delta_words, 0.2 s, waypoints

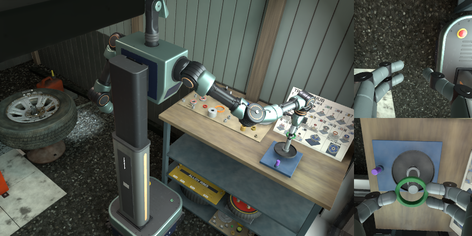R 680 1011 1185, 0 100 0, 52 0 85, 41, tips 0 -32 130, 12 26 131, -12 26 131. L -314 1434 1534, -11 99 6, 73 12 -67, 30, tips 0 24 145, 12 -23 147, -12 -23 147. Base. Camera 2028, 4 62 79, 100 -6 0

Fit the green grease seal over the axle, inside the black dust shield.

R right 3 down 52 away 1 ccw 1 close 15t500514494i500489496m500489495 L right 0 tipaway 0 open 1t500500500i500500500m500500500 B500500500
